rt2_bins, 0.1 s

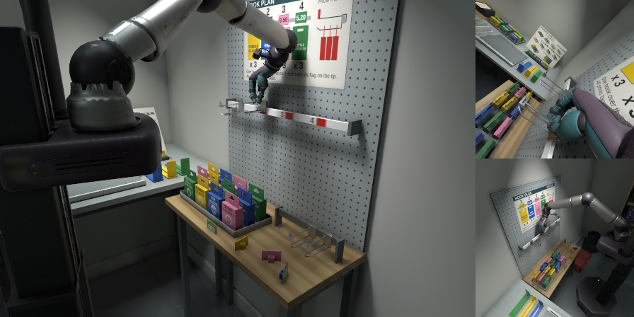R 572 409 451, 0 5 -100, -30 95 5, 0, tips 15 38 124, 24 53 125, 6 53 125, -10 43 56, -22 42 51. Base. Camera 84 -668 606, 34 89 -31, 93 -35 0

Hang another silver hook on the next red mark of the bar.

0 128 128 124 128 128 128 255 128 128 128 128 128 128 128 128 128 128 128 128 128 128 128 128 128 128
